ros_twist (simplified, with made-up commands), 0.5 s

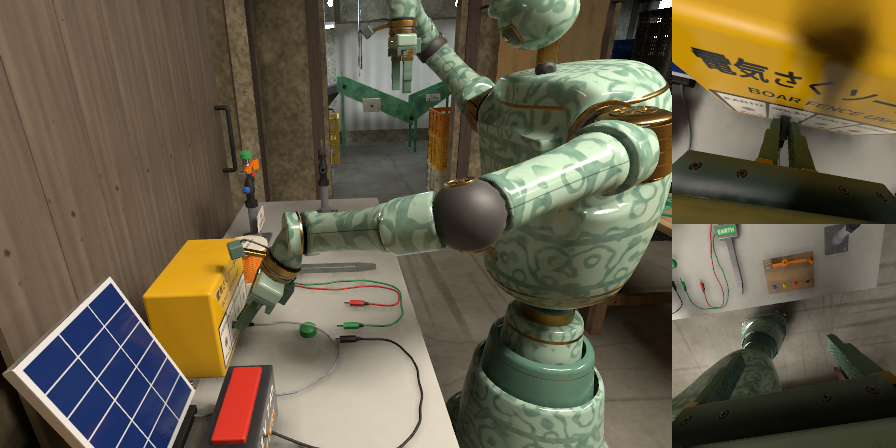R 309 -273 433, 0 0 -100, 0 -100 0, 110. L 703 160 60, 58 -5 -82, -8 -100 1, 13. Base. Camera 570 813 499, -7 -93 -37, -100 9 -4

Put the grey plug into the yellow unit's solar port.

right_twist: {linear: {x: 0.000, y: 0.000, z: 0.000}, angular: {x: 0.00, y: 0.00, z: 0.00}}
right_gripper: {position: 0.110}
left_twist: {linear: {x: 0.001, y: 0.001, z: 0.001}, angular: {x: 0.00, y: 0.00, z: 0.00}}
left_gripper: {position: 0.034}
cmd_vel: {linear: {x: -0.001, y: 0.000}, angular: {z: 0.002}}
